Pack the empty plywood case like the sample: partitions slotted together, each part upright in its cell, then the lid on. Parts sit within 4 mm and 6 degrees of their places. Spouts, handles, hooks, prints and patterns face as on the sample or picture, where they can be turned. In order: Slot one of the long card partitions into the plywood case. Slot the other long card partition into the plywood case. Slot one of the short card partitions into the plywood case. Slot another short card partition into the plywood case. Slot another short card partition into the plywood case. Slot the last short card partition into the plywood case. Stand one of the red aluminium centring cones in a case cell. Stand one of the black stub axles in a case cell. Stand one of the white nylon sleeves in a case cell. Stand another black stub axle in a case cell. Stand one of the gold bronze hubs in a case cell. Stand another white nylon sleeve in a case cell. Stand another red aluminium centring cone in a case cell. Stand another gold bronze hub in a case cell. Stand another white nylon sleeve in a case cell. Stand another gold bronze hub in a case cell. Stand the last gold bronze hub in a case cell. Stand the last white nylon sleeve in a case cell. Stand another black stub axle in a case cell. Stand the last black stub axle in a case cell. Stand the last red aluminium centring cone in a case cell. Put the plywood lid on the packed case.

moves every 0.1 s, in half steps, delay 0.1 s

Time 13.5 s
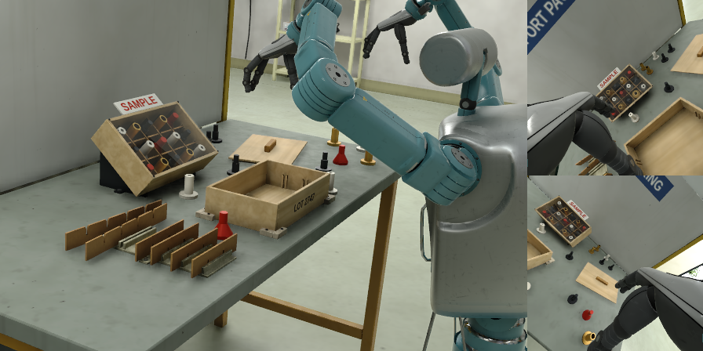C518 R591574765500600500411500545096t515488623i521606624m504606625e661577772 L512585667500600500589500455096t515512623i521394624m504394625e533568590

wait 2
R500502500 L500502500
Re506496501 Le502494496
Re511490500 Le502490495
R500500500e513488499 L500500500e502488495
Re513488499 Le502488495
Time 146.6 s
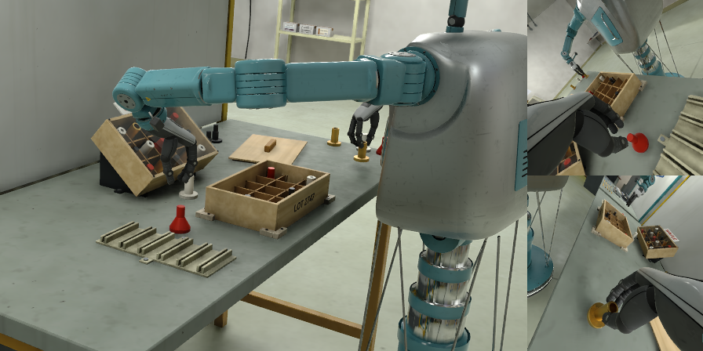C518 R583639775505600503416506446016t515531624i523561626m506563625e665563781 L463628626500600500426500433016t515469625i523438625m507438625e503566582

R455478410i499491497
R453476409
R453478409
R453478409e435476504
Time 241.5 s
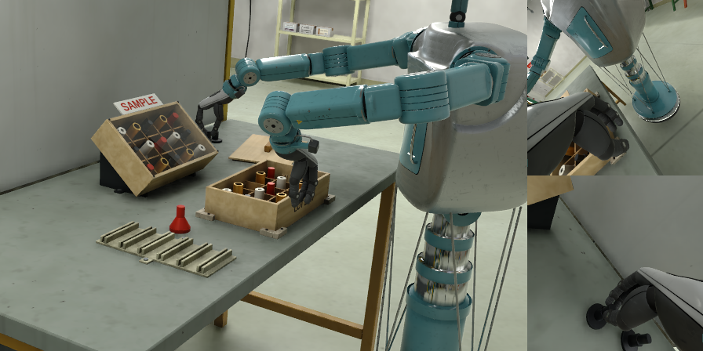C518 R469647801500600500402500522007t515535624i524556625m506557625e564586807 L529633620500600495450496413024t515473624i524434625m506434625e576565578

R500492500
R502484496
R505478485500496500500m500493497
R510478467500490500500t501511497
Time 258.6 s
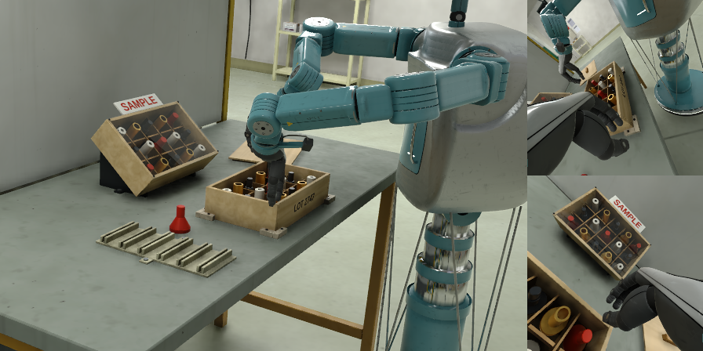C518 R503631716500600501412500547014t514532625i524562626m506562625e543564773 L513634623502600495495495400024t515473624i524434625m506434625e572567582

R430484534 L458504505497464501500
R444488528 L457504507499464502500
R461490518 L457504507499464502500
R478496510 L457504507499464502500e485494513
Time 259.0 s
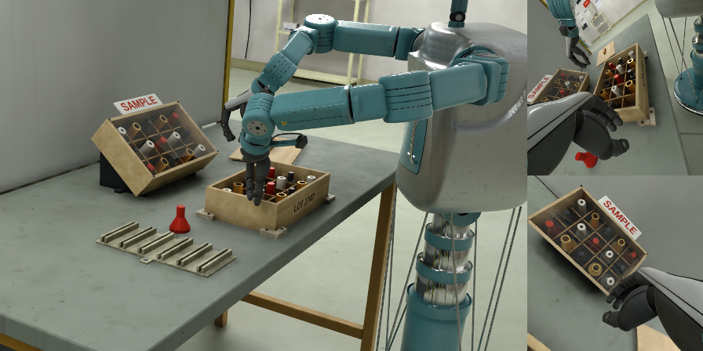C518 R489628723500600501412500547014t514532625i524562626m506562625e544563775 L503635625503600494522494403024t515473624i524434625m506434625e569567585

R491498505 L457504507499464502500e485490515
L457502507499464502500
L457504507500464500500
L456504506500464500500
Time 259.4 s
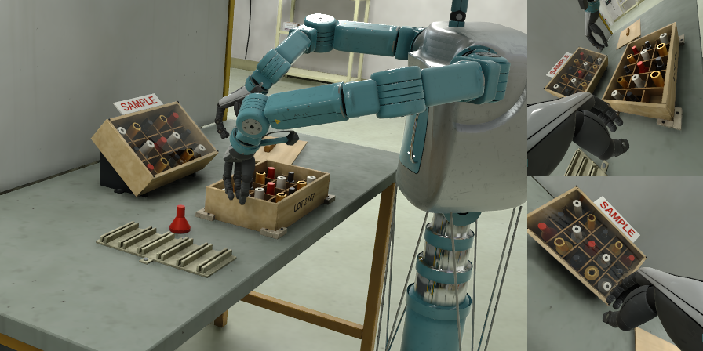C518 R487628724500600501412500547014t514532625i524562626m506562625e544563775 L494636626504600495548493412024t515473624i524434625m506434625e566566588

L457504507498466499500
L457504507497466501500
L457504507499464502500
L457504507500464500500
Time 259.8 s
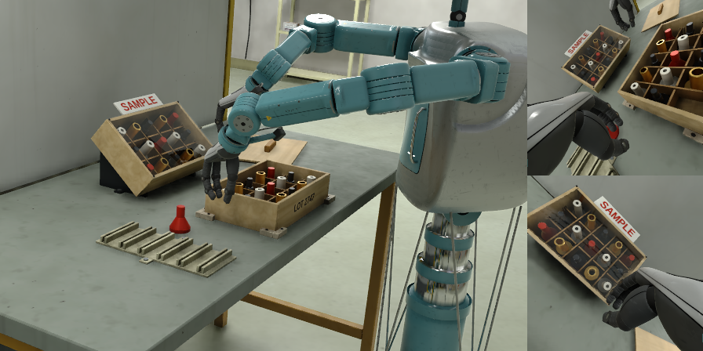C518 R487628724500600501412500547014t514532625i524562626m506562625e544563775 L485637628506600495569492428024t515473624i524434625m506434625e561565594

L456502506498464499500
L456504506497464501500e474488539
L457504507497464501500e475488541
L458504505500464500500e477496542
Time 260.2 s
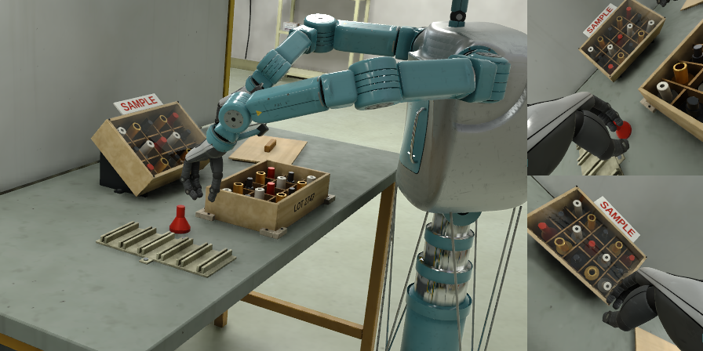C518 R487628724500600501412500547014t514532625i524562626m506562625e544563775 L475638630508600496586492450024t515473624i524434625m506434625e556564602

L458502505500466500500
L464502508499470502500
L471504507497476501500
L481506503498484499500e491516525
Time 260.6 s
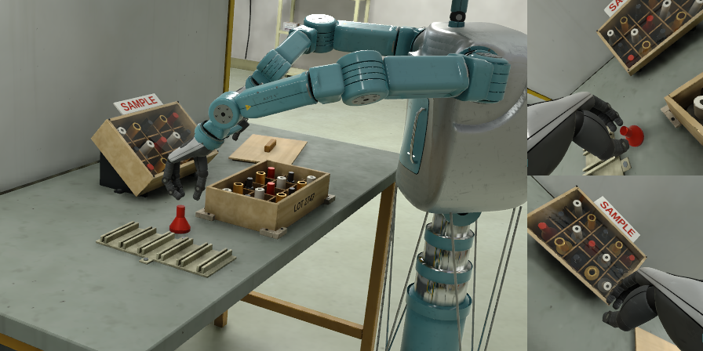C518 R487628724500600501412500547014t514532625i524562626m506562625e544563775 L467639631508600498596492472024t515473624i524434625m506434625e552565611

L491510500500492500500
L496510500500496500500
hold
L500502500
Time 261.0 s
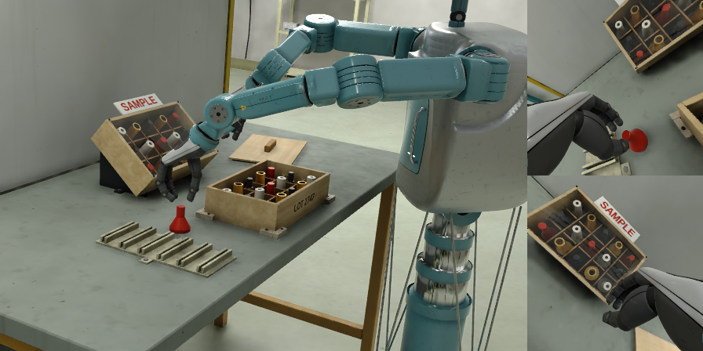C518 R487628724500600501412500547014t514532625i524562626m506562625e544563775 L465640632509600498597491478024t515473624i524434625m506434625e551567613

hold
hold
hold
L500514500
L500526500
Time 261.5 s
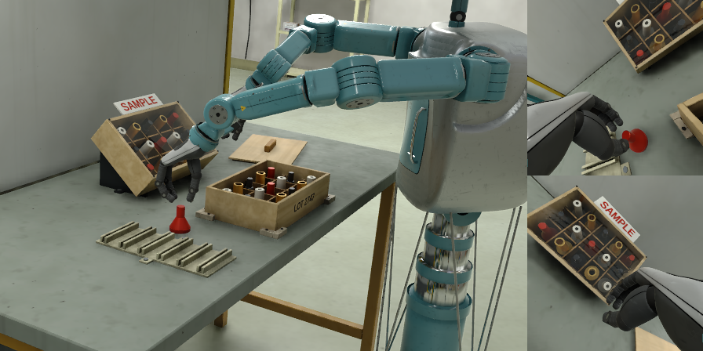C518 R487628724500600501412500547014t514532625i524562626m506562625e544563775 L465640631509600498597491478024t515473624i524434625m506434625e551568614

L501530503
L501528503
L500516500499500502500
L500506500
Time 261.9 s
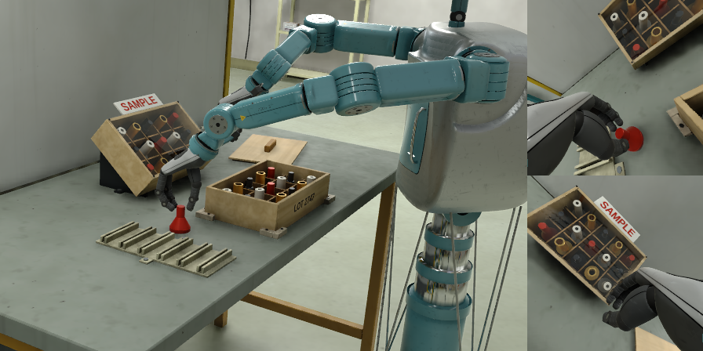C518 R487628724500600501412500547014t514532625i524562626m506562625e544563775 L465647632509600498597491478024t515473624i524434625m506434625e551572615

hold
Lt500498500i500503500m500502500
Lt500496500i500505500m500504500
Lt500496500i500505500m500504500
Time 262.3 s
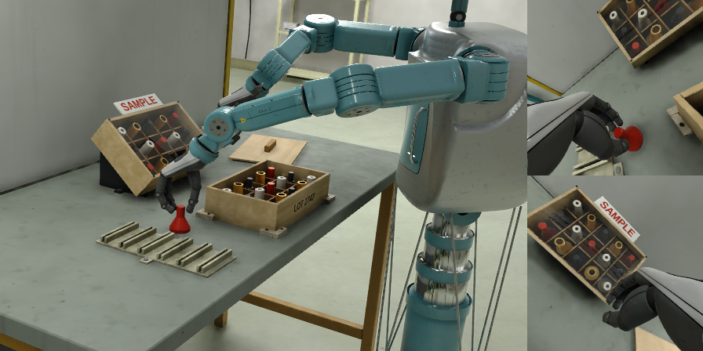C518 R487628724500600501412500547014t514532625i524562626m506562625e544563775 L465647632508600498597492478022t515472624i524435625m506435625e551572615

Lt500496500i500505500m500505500
Lt500496500i500505500m500505500
Lt500501500m500505500
Lt500499500i499502500m500500499
